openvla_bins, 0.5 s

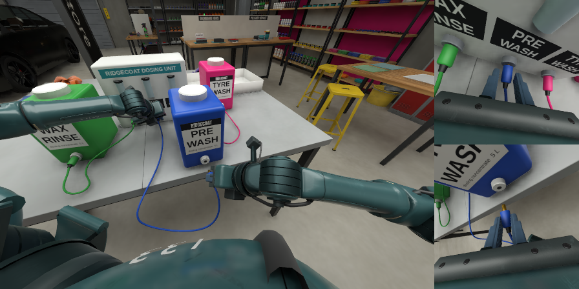R -10 96 410, -54 19 82, 84 21 50, 17. L -263 -112 633, -9 5 100, 93 -35 10, 28. Base. Head 18 42. Camera 387, 0 -74 -67

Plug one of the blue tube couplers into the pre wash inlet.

128 128 128 128 128 128 0 127 127 129 128 128 128 0 128 128 128 128 128
